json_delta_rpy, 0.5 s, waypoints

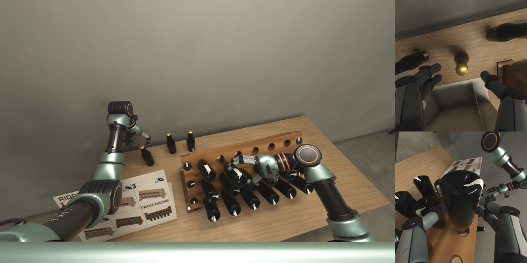R 350 -141 329, -5 88 -48, 52 43 74, 47, tips 0 -32 145, 12 32 147, -12 32 146. L 560 300 222, 0 0 -100, -2 -100 0, 73, tips 0 46 146, 12 -45 147, -12 -44 147. Base. Head 0 52. Camera 129 -1 862, 62 0 -78, 0 -100 0

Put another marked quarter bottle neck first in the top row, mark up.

{"right": {"position": {"x": 37.7, "y": 10.5, "z": -30.9}, "rotation": {"roll": 0.8, "pitch": -1.4, "yaw": 0.5}, "grip": 0.26, "thumb": {"thumb_x": 0.0, "thumb_y": 33.5, "thumb_z": -12.7}, "index": {"index_x": 0.0, "index_y": -27.0, "index_z": -8.0}, "middle": {"middle_x": 0.0, "middle_y": -27.0, "middle_z": -8.0}}, "left": {"position": {"x": -3.9, "y": -3.0, "z": -81.3}, "rotation": {"roll": 0.5, "pitch": 0.0, "yaw": 0.5}, "thumb": {"thumb_x": 0.0, "thumb_y": 0.6, "thumb_z": 0.4}, "index": {"index_x": 0.0, "index_y": -0.9, "index_z": -0.1}, "middle": {"middle_x": 0.0, "middle_y": 0.2, "middle_z": -0.1}}, "base": {"forward": -0.1, "left": -0.1, "turn_left": 0.0}, "head": {"pan": -0.1, "tilt": 0.0}}
